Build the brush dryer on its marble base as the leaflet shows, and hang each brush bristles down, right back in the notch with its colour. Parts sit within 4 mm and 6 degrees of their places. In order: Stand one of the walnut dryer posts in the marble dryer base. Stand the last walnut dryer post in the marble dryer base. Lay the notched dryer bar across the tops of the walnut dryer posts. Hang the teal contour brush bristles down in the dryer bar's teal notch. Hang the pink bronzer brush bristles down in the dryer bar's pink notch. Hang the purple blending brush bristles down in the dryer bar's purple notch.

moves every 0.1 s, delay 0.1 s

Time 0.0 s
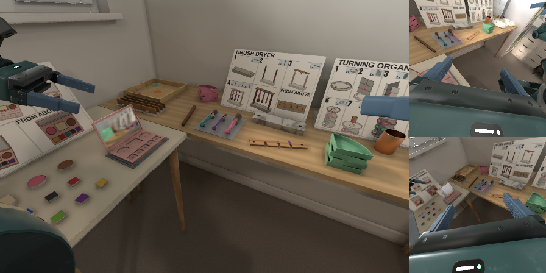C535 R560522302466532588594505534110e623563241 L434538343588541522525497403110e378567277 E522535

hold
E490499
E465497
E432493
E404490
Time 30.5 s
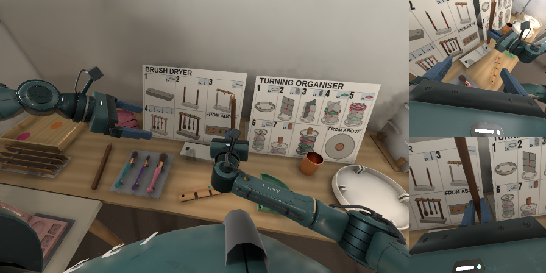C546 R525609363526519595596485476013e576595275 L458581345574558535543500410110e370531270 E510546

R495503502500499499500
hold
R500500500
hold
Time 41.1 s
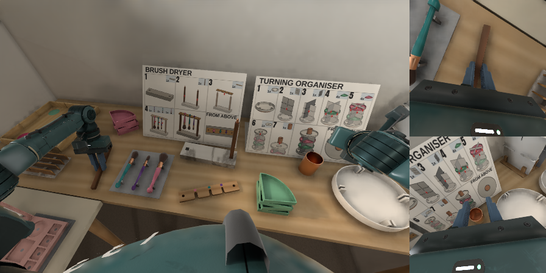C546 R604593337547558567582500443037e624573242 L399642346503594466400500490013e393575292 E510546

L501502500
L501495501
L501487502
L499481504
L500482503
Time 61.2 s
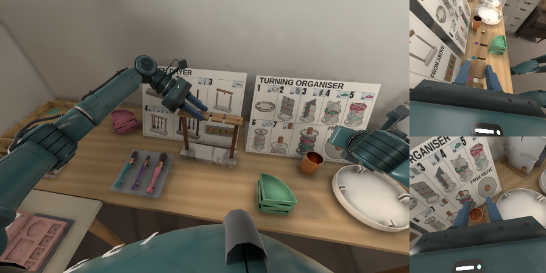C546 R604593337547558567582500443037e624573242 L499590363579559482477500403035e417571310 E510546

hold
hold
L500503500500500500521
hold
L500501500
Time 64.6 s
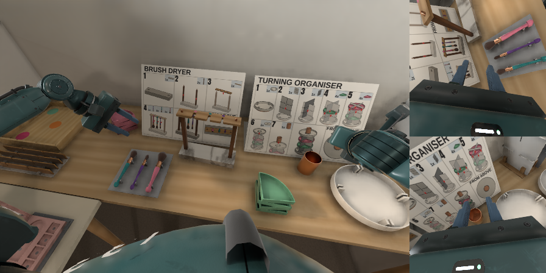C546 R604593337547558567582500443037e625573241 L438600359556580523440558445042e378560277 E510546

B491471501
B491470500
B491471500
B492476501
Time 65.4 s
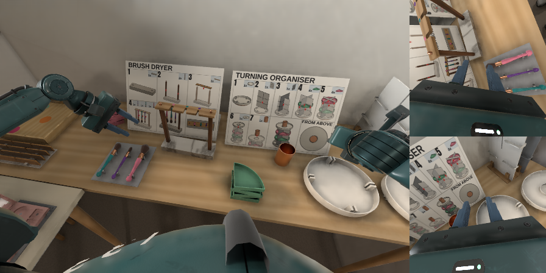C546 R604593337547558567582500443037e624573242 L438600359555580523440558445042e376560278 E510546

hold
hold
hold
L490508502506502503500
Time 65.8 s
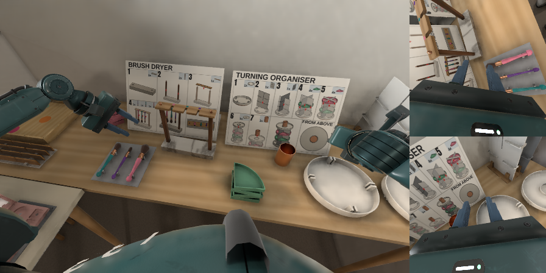C546 R604593337547558567582500443037e624573242 L438600359555580523440558445042e377560278 E510546

L480517504512503506500
L478519504515503508500
L480517504516504509500
L481515504516504510500
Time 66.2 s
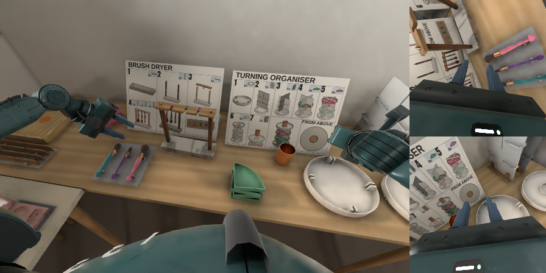C546 R604593337547558567582500443037e624573242 L431606361549580535432560458042e373557272 E510546

L482514503515504511500
L484513502515504511500
L485512502514503512500
L485512502514503513500
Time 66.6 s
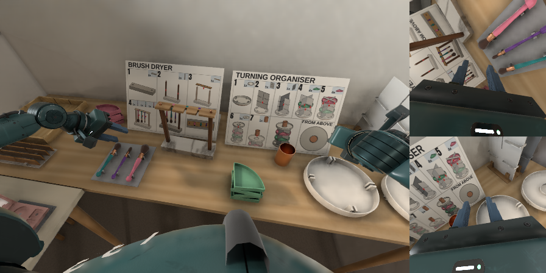C546 R604593337547558567582500443037e624573242 L423612362538577551420555477042e371553267 E510546

L485511501513503513500
L485511500512504514500
L486511499512504514500
L485512497511505514500
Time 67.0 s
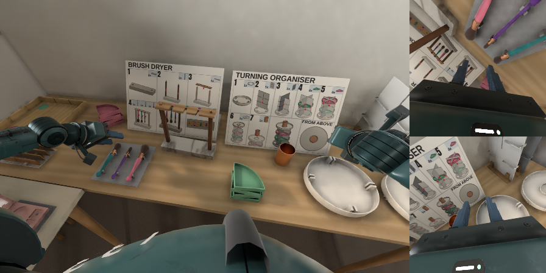C546 R604593337547558567582500443037e624573242 L416617362525573564409540491042e370550265 E510546

L486513496510506515500
L488515494510507515500
L489516492509507515500
L489517490508508514500
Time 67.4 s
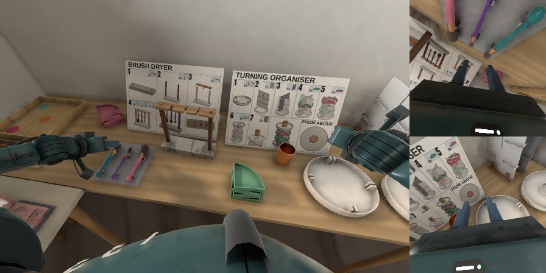C546 R604593337547558567582500443037e624573242 L410624360516567573402519505042e369551263 E510546

L491517489506508512500
L494513491504506509500
L497508494503504506500
hold
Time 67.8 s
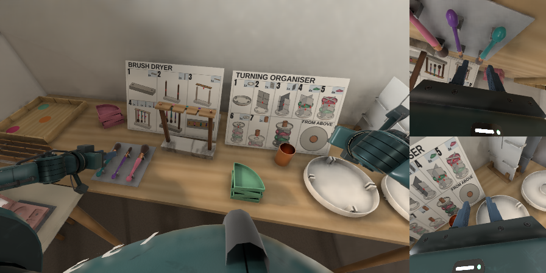C546 R604593337547558567582500443037e624573242 L407630356513563576401502516042e369552261 E510546

hold
L500500500
hold
L499501500
L497505503
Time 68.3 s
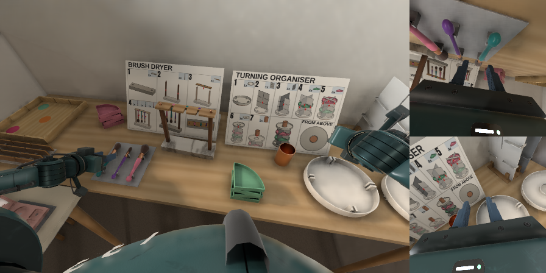C546 R604593337547558567582500443037e624573242 L407631355513563577401500517042e369552261 E510546

L496510507
L497512507
L500512506
L501511506
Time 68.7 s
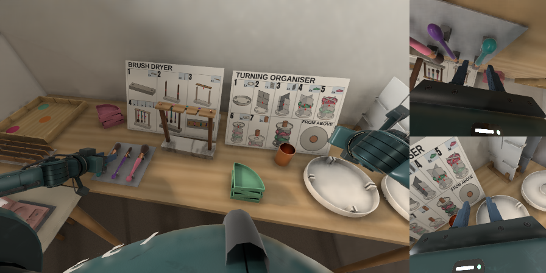C546 R604593337547558567582500443037e624573242 L406635358513563577401500517042e370558261 E510546

L501511505
L500507503
hold
hold
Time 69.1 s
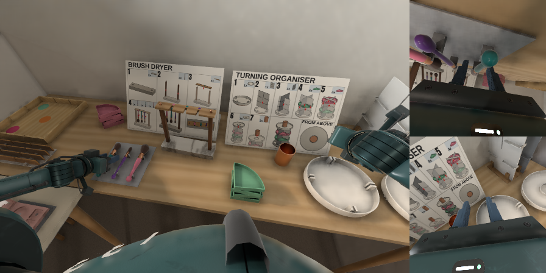C546 R604593337547558567582500443037e624573242 L406638360513563577401500517042e371562262 E510546

L500500500500500501460
L500500500500500501460
L501500500500500500461
hold
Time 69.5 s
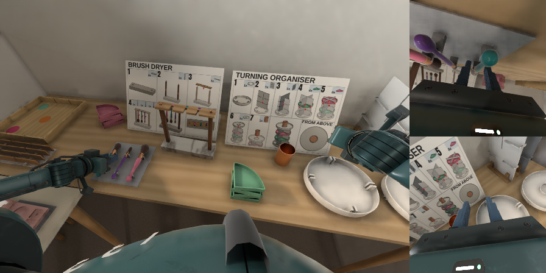C546 R604593337547558567582500443037e624573242 L406638360513563577401500517021e371562262 E510546

hold
hold
L500499499
L500492496
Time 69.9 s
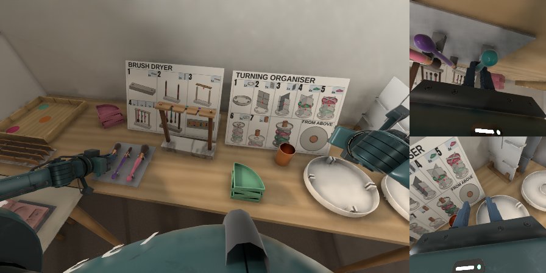C546 R604593337547558567582500443037e624573242 L406638359513563577401500517012e371562262 E510546

L499484492
L497481491
L498483492
L499490496
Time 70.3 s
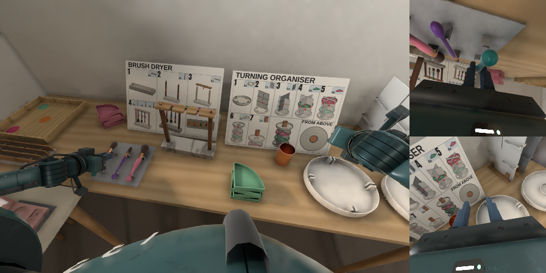C546 R604593337547558567582500443037e624573242 L405631356513563577401500517012e369553260 E510546

L500497499
hold
hold
L504496498501504503500
L507492496502509507500
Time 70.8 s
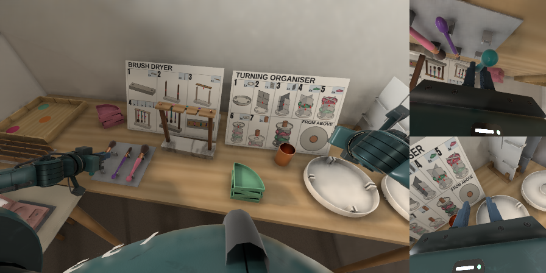C546 R604593337547558567582500443037e624573242 L406630356513563577402499518012e369551260 E510546

L510489494502512510500
L511488494502513512500
L512488494503514513500
L512488495503514513500
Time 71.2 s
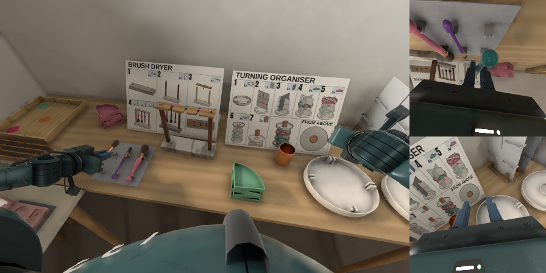C546 R604593337547558567582500443037e624573242 L410625353517563576408482535012e368545261 E510546

L510489496503514512500
L510490496503514512500
L510491496503514513500
L509492498503514513500
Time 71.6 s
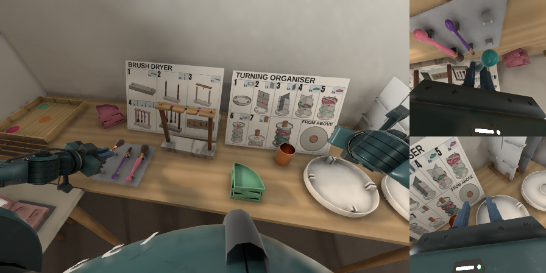C546 R604593337547558567582500443037e624573242 L415620351521563575423464552012e368541262 E510546

L509492498503514513500
L509492498503514512500
L509493498502514512500
L508494499503514513500
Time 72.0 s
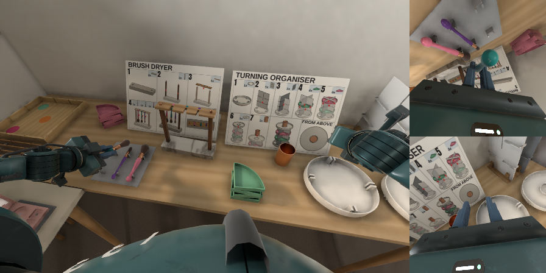C546 R604593337547558567582500443037e624573242 L419617350524564573444448565012e368538262 E510546

L508494500503514513500
L509494500503514513500
L509496500503514513500
L509496500503514513500
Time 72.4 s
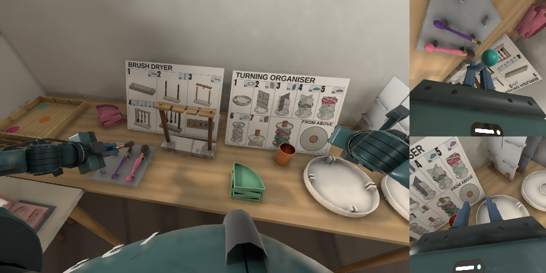C546 R604593337547558567582500443037e624573242 L423614350526567570471436571012e368539262 E510546

L509496500503514513500
L510496501503514513500
L510496502504514513500
L510497502504514512500
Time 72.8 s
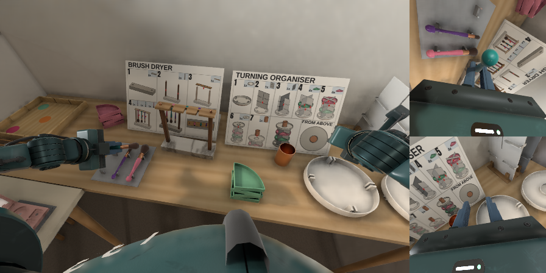C546 R604593337547558567582500443037e624573242 L427613350527569567499430572012e368543262 E510546

L511497502503514512500
L512497502503514513500
L512497503504514514500
L512498503504514513500
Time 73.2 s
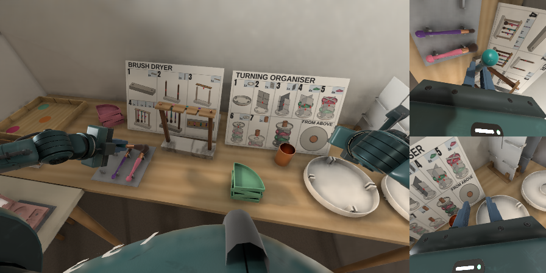C546 R604593337547558567582500443037e624573242 L432611351527571565528430565012e369551262 E510546

L514498503504514513500
L514499503503514513500
L514499504503514513500
L515498504504513513500
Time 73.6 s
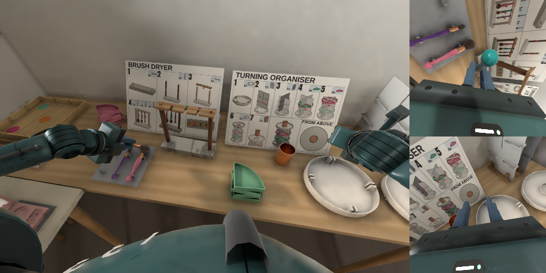C546 R604593337547558567582500443037e624573242 L438611352526573563555435553012e372560266 E510546

L516499504504513513500
L517499505503514513500
L518499505503514513500
L519499505503513513500
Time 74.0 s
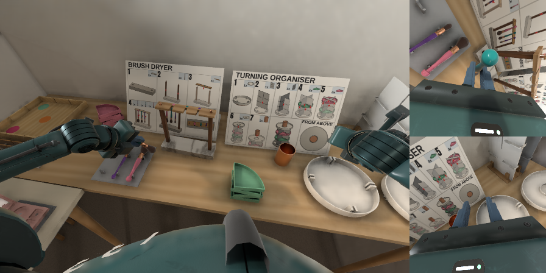C546 R604593337547558567582500443037e624573242 L445610354524575562576446536012e377567272 E510546

L520499506504513513500
L521499507504514513500
L522499507503514513500
L524499507503513513500
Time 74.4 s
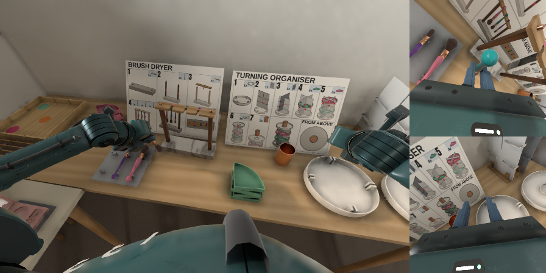C546 R604593337547558567582500443037e624573242 L454610357521577561591462516012e384574280 E510546

L526498508503513513500
L528498509503514512500
L531498511504514512500
L532498511504513512500
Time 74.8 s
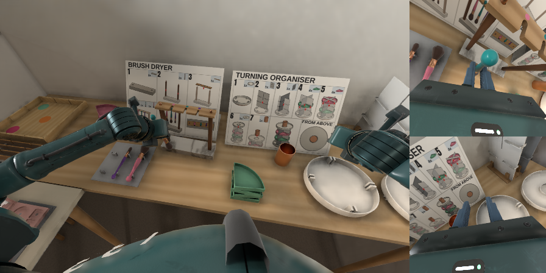C546 R604593337547558567582500443037e624573242 L466610361518578560598481495012e395578290 E510546

L530498511503512511500
L527498510503510509500
L521498508502507506500
L514498505501504504500
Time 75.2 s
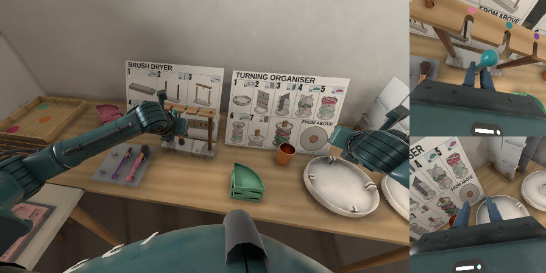C546 R604593337547558567582500443037e624573242 L479609366516578561597497478012e405579299 E510546

L507499503501502502500
hold
L500500500
hold
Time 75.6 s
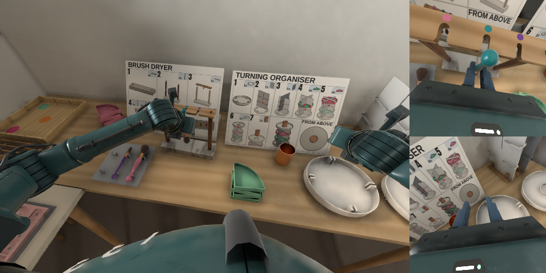C546 R604593337547558567582500443037e624573242 L482608367515578561597500475012e407579300 E510546

hold
L499501504501500500500
L498503508502499500500
L500503508
L501501507
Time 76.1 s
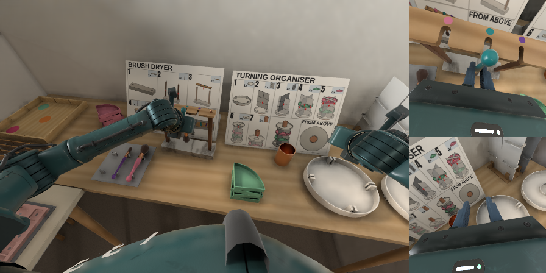C546 R604593337547558567582500443037e624573242 L481609369515577562597501476012e408579300 E510546

L502500507
L502500507
L502500508
L502500509
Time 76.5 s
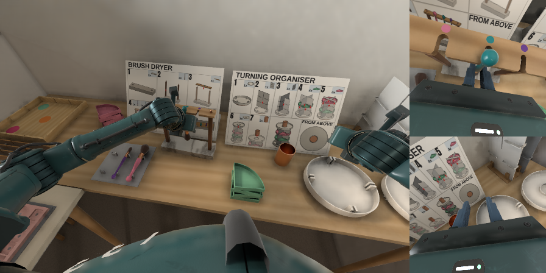C546 R604593337547558567582500443037e624573242 L482609372515577562597501476012e410579302 E510546

L502502507
L501503504
L500502502
hold
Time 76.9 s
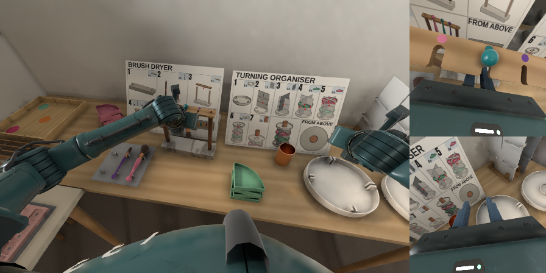C546 R604593337547558567582500443037e624573242 L483610375515577563597501476012e411579302 E510546

hold
L501500500500500500515
L501500500500500500511
L500500500
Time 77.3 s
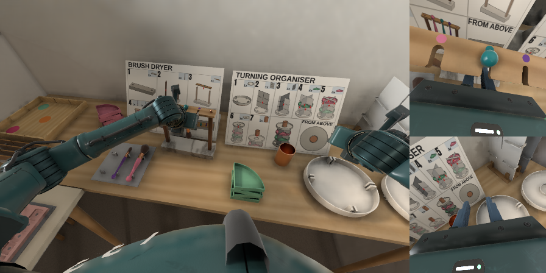C546 R604593337547558567582500443037e624573242 L483610375515577563597501476023e411579302 E510546

hold
hold
hold
L497496488
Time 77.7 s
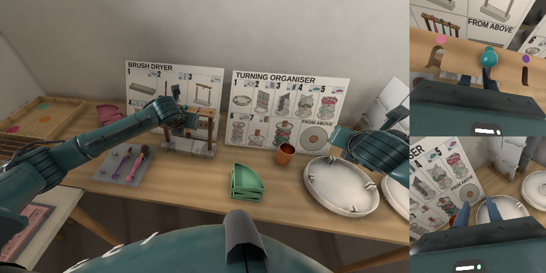C546 R604593337547558567582500443037e624573242 L483610375515577563597501476023e411579302 E510546

L494493477500499500500
L491492473500497498500
L491494475499495495519
L490498482498492492500
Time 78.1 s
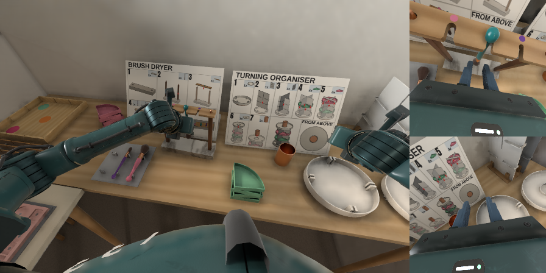C546 R604593337547558567582500443037e624573242 L480607364515576563598497480023e404579298 E510546

L490502489497488489500
L490504494496487487500
L491504495497487486500
L492504495497486487500
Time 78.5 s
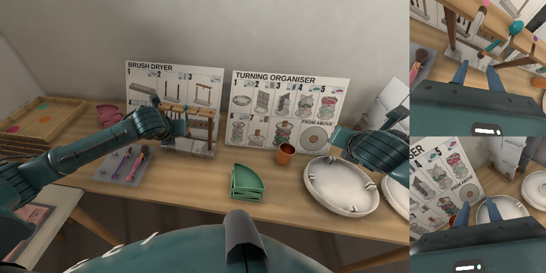C546 R604593337547558567582500443037e624573242 L475608360518576563597477499042e400581292 E510546

L491504496497486487500e495509486
L492504497497487487500
L492504497497487487500
L492504497497486487500
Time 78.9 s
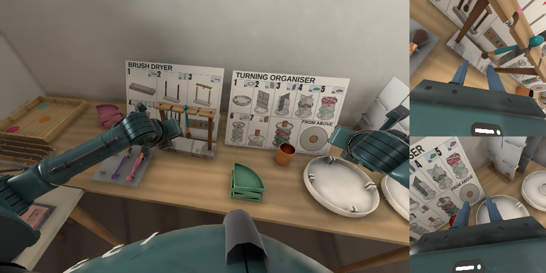C546 R604593337547558567582500443037e624573242 L472610359520575563589459520042e397585286 E510546

L492504497497486487500
L492504498497487487500
L492504498498487487500
L493504498498486487500
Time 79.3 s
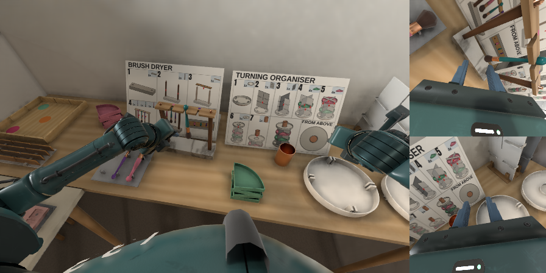C546 R604593337547558567582500443037e624573242 L468612357522573565572443539042e395587280 E510546

L493504498497486487500
L493504498497487487500
L492504499497487487500
L492504499497486487500
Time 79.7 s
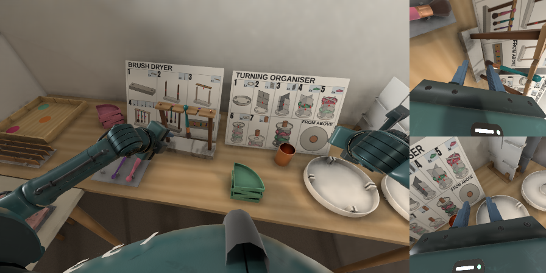C546 R604593337547558567582500443037e624573242 L465614357524571566550433555042e394590275 E510546

L492504499497486487500
L492503499498487487500
L492503499498487487500
L492504499497487487500
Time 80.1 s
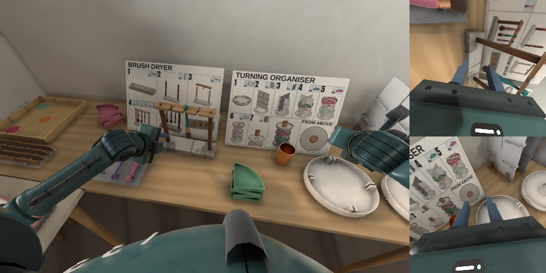C546 R604593337547558567582500443037e624573242 L461615356524569569523427565042e394593269 E510546

L492504499497486487500e505511484
L492504499497486487500
L492504499498486487500
L491504499498487487500
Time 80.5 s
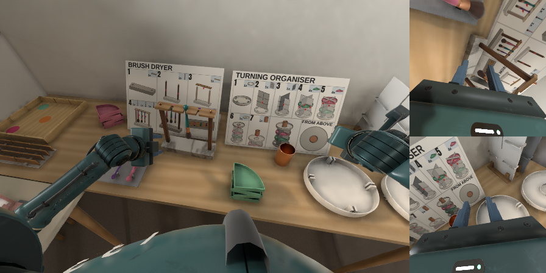C546 R604593337547558567582500443037e624573242 L458617356523567571493428570042e396597262 E510546

L491504499497487486500
L491504499497486487500
L491504499497486487500
L491505499498487487500
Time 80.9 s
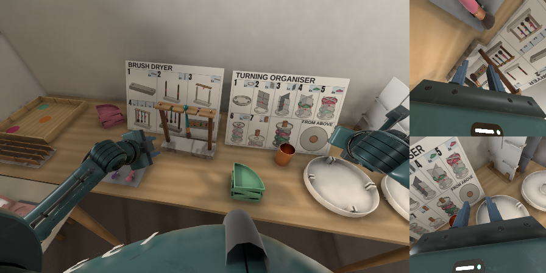C546 R604593337547558567582500443037e624573242 L454619355522565573465436568042e399601256 E510546

L490505498498487487500
L490505498497486487500
L490505499497486487500
L490506499498487487500
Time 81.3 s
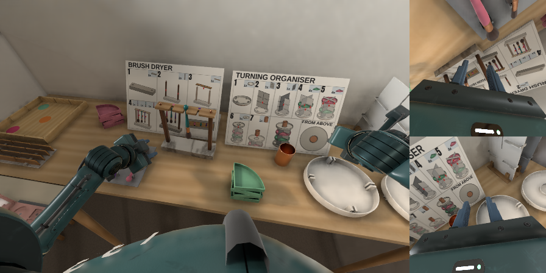C546 R604593337547558567582500443037e624573242 L449621354520564575439449560042e403605249 E510546

L489505498498487487500
L489505498497486487500
L489506498497486487500e518509487
L489507498497487487500e518509487
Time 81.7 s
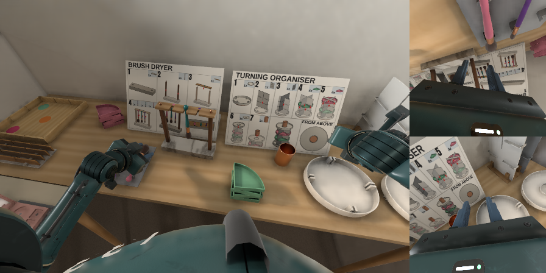C546 R604593337547558567582500443037e624573242 L444624354517563576419465547042e410608243 E510546

L489508497497487487500e516507488
L488509497497486486500
L488509497498487487500
L488509497498488488500
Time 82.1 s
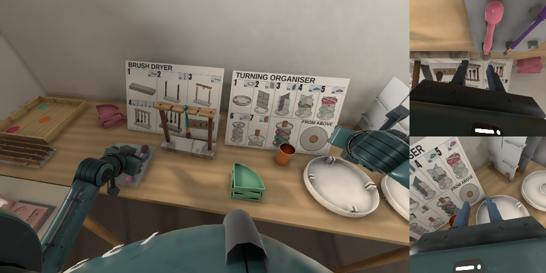C546 R604593337547558567582500443037e624573242 L439628352515562577406486530042e416611238 E510546

L489508498497488488500
L492507498497491491500
L495505499499495495500
L497502499500497498500
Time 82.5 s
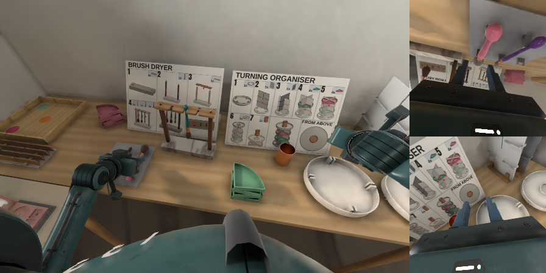C546 R604593337547558567582500443037e624573242 L436631351514563577402500518042e420612235 E510546

hold
hold
hold
L500506500
L499513501
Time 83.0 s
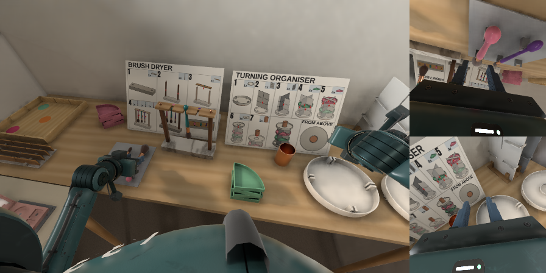C546 R604593337547558567582500443037e624573242 L435631351513563577401500516042e421612235 E510546

L499514502
L500512504
L501511505
L501511505
